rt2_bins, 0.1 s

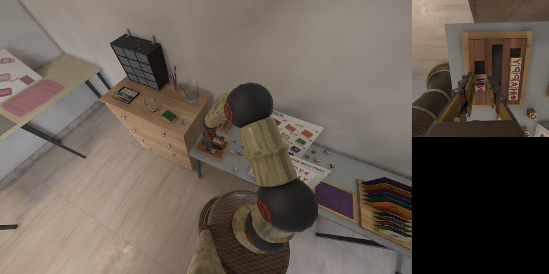R 481 225 83, -1 -1 -100, 95 -31 0, 25. Base. Camera 45 204 959, 50 6 -86, 12 -99 0

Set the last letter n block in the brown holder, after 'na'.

0 128 128 124 128 128 128 216 128 128 128
